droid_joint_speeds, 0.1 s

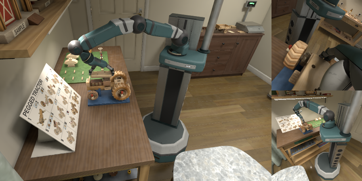R joints 41 65 45 109 -158, 454 -373 1021, -21 -13 -97, -53 85 0, 96, tips 16 -23 117, 21 114 119, 4 114 122. Torso joints 716. Base. Camera 1196 156 1560, -75 -30 -59, -40 92 4

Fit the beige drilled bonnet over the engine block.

[0.00, 0.01, -0.02, 0.01, 0.00, 0.00, 0.000, 0.000, 0.000, 0.000, 0.000, 0.000, 0.000, 0.000, 0.000, 0.000, 0.000, 0.000, -0.63]
